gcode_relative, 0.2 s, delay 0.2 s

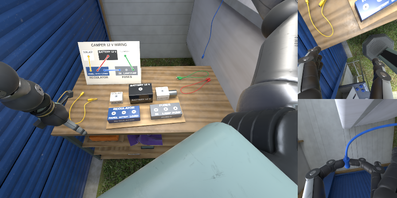R 728 -857 593, 80 -59 -7, -2 9 -100, 8, tips 0 -15 128, 23 104 128, 0 11 130, -23 80 145. L 481 130 220, 17 1 -99, -83 -54 -15, 126, tips 0 76 145, 23 -74 147, 0 -74 147, -23 -74 147. Base. Head -31 52. Camera 120 -41 681, 52 -31 -79, -51 -86 0

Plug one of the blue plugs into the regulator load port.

T1 G91 G1 X0.3 Y4.6 Z1.1 A1.1 B-0.6 C0.2 S0.0
